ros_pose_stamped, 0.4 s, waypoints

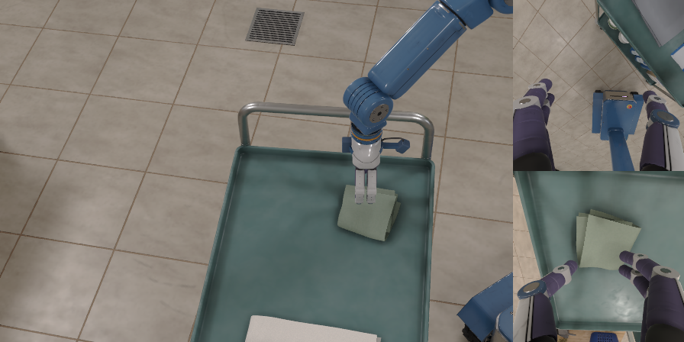R 595 -312 894, 1 0 -100, 57 82 1, 61, tips 0 -40 146, 12 38 147, -12 38 147. L 659 225 826, 0 0 -100, 0 -100 0, 126, tips 0 75 145, 12 -74 147, -12 -74 147. Camera 1274 558 2261, -29 -57 -77, -85 52 -7
right_pose: {position: {x: 0.5953, y: -0.3121, z: 0.8944}, orientation: {x: 0.296, y: 0.955, z: 0.001, w: 0.004}}
right_gripper: {position: 0.0607}
right_thumb: {thumb_x: 0.0000, thumb_y: -0.0398, thumb_z: 0.1456}
right_index: {index_x: 0.0115, index_y: 0.0380, index_z: 0.1467}
right_middle: {middle_x: -0.0115, middle_y: 0.0380, middle_z: 0.1471}
left_pose: {position: {x: 0.6586, y: 0.2248, z: 0.8256}, orientation: {x: -1.000, y: 0.000, z: 0.002, w: 0.000}}
left_gripper: {position: 0.1261}
left_thumb: {thumb_x: 0.0000, thumb_y: 0.0752, thumb_z: 0.1454}
left_index: {index_x: 0.0115, index_y: -0.0741, index_z: 0.1465}
left_middle: {middle_x: -0.0115, middle_y: -0.0741, middle_z: 0.1465}

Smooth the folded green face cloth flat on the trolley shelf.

right_pose: {position: {x: 0.5928, y: -0.3029, z: 0.8879}, orientation: {x: 0.325, y: 0.946, z: -0.003, w: 0.003}}
right_gripper: {position: 0.1138}
right_thumb: {thumb_x: 0.0000, thumb_y: -0.0661, thumb_z: 0.1450}
right_index: {index_x: 0.0115, index_y: 0.0650, index_z: 0.1467}
right_middle: {middle_x: -0.0115, middle_y: 0.0650, middle_z: 0.1461}
left_pose: {position: {x: 0.6584, y: 0.2256, z: 0.8256}, orientation: {x: -1.000, y: 0.000, z: 0.001, w: 0.000}}
